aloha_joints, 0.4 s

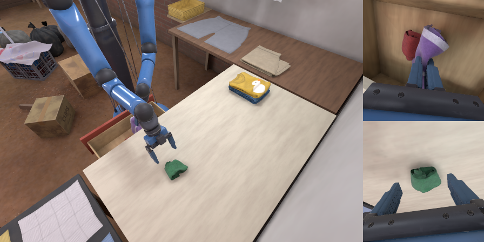R joints 2 30 70 0 -74 -1, 712 -233 836, 44 -1 -90, 1 100 0, 94. L joints -46 12 75 16 -72 42, 380 -176 704, 0 -37 -93, 1 93 -37, 11. Torso joints 646. Base. Camera 1057 -445 1566, -46 42 -78, 70 72 -2
[-0.799, 0.216, 1.306, 0.277, -1.250, 0.739, 0.12, 0.029, 0.532, 1.219, 0.008, -1.299, -0.023, 1.00, 0.646, 0.000, 0.000, 0.000]

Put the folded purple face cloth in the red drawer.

[-0.785, 0.226, 1.235, 0.285, -1.205, 0.709, 0.06, 0.029, 0.531, 1.219, 0.008, -1.299, -0.023, 1.00, 0.646, 0.000, 0.000, 0.000]
